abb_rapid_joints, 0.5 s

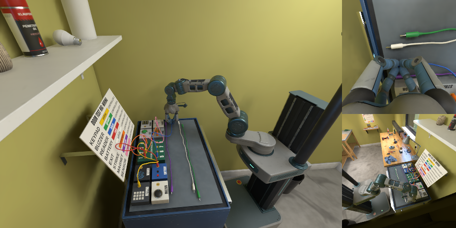R joints 32 4 28 82 0 70 -66, 557 -339 993, 0 0 -100, 86 52 0, 6, tips 0 -13 156, 13 0 157, 0 13 157, -13 0 156. Torso joints 594. Base. Camera 771 561 1676, -19 -81 -55, -97 23 -1
MoveAbsJ [31.5,3.9,28.4,81.7,-0.2,70.2,-66.5], vmax, fine, tool0;
g_MoveTo 6.5;
Set_thumb [0.0,-12.7,156.2];
Set_index [12.7,0.0,156.8];
Set_middle [0.0,12.8,156.7];
Set_ring [-13.2,0.0,155.8];
Set_torso [594.1];
Set_base [0.0,0.0,0.0];

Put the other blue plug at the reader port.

MoveAbsJ [30.4,4.7,21.3,83.5,-1.1,71.6,-61.5], vmax, fine, tool0;
g_MoveTo 0.0;
Set_thumb [0.0,0.3,148.1];
Set_index [-10.3,0.0,141.8];
Set_middle [0.0,-10.2,141.7];
Set_ring [6.8,0.0,142.8];
